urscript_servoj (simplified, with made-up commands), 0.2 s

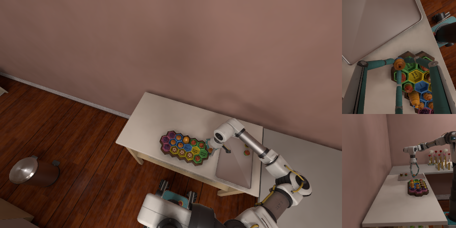R joints 72 44 -78 107 -104 93 122, 451 -127 88, -1 -1 -100, -49 87 0, 33, tips 0 -22 199, 21 12 200, -20 12 199. Torso joints 378. Base. Camera 61 15 1088, 48 19 -85, 35 -94 -1
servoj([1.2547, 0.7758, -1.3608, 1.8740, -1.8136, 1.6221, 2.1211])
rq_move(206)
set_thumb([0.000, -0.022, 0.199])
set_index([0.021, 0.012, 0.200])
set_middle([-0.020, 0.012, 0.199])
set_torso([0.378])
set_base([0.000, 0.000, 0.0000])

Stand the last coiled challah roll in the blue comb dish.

servoj([1.2670, 0.6101, -1.3663, 1.8471, -1.8247, 1.6625, 2.2521])
rq_move(228)
set_thumb([0.000, -0.018, 0.198])
set_index([0.017, 0.009, 0.198])
set_middle([-0.016, 0.010, 0.198])
set_base([0.000, 0.000, -0.0001])
